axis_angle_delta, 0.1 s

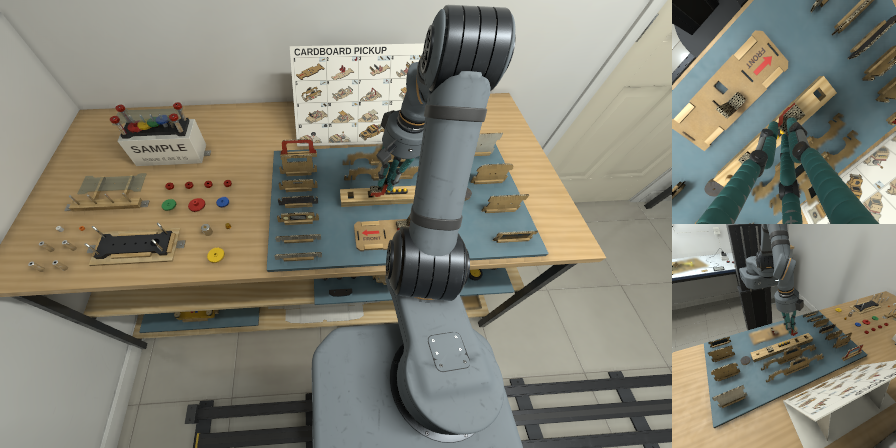R 562 -7 118, 1 13 -99, 1 99 13, 16. Base. Camera 11 165 775, 54 -3 -84, -6 -100 0

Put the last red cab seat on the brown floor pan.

position: -4.3 -2.3 1.4; rotation: 0.54 0.60 0.58 0.9; gripper: 1.3
